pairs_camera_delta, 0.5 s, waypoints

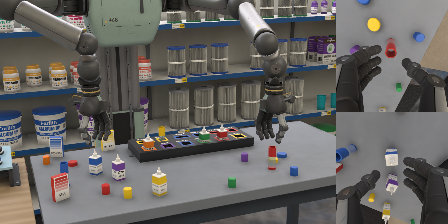R -245 87 1590, 3 97 25, 48 -23 84, 43, tips 0 -31 145, 23 30 146, 0 30 147, -23 30 146. L 350 82 1593, 2 97 24, 47 20 -86, 38, tips 0 28 145, 23 -27 147, 0 -27 147, -23 -27 146. Base. Camera 608, -3 -97 -25

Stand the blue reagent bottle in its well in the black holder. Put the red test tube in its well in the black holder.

R: position x=-1 y=+52 z=+15 grip=+1 thumb thumb_x=+0 thumb_y=+0 thumb_z=+0 index index_x=+0 index_y=+0 index_z=+0 middle middle_x=+0 middle_y=-1 middle_z=+0 ring ring_x=+0 ring_y=+0 ring_z=+0 | L: position x=+1 y=+46 z=+12 grip=+1 thumb thumb_x=+0 thumb_y=+0 thumb_z=+0 index index_x=+0 index_y=+1 index_z=+0 middle middle_x=+0 middle_y=+1 middle_z=+0 ring ring_x=+0 ring_y=+0 ring_z=+0 | base forward=+0 left=+0 turn_left=+0.0
